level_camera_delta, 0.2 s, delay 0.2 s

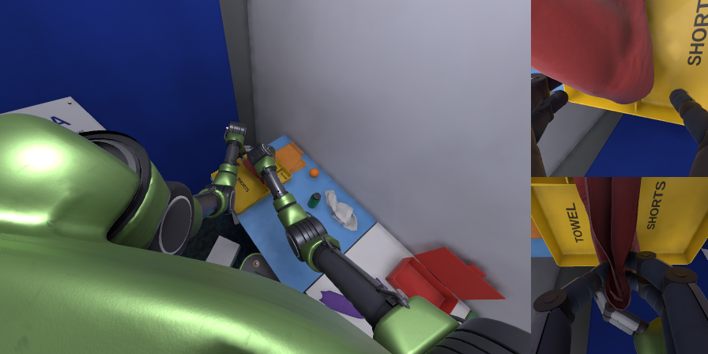R -29 761 521, -26 93 27, -73 0 -68, 2, tips 0 -13 147, 12 6 148, -12 8 148. L -111 832 593, 34 92 18, -82 39 -43, 98, tips 0 58 146, 12 -57 146, -12 -57 146. Base. Camera 1001, 0 87 49, 100 0 0

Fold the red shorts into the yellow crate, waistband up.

R500500500500500500498t500528485i500479489m500479489 L508501487499501501501t500500500i500500500m500500500 B500500500
